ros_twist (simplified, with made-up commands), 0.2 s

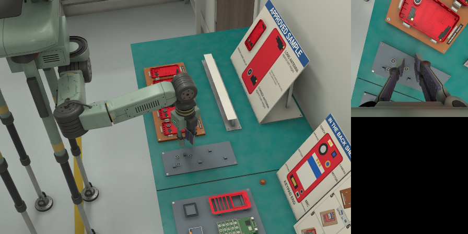R 582 -345 53, -1 3 -100, 89 46 0, 24. Base. Camera 423 -1399 1203, 9 71 -70, 98 -17 -5

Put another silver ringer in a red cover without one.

twist: {linear: {x: 0.027, y: -0.127, z: -0.028}, angular: {x: -0.06, y: -0.03, z: 0.44}}
gripper: {position: 0.024}
cmd_vel: {linear: {x: 0.000, y: 0.000}, angular: {z: 0.00}}
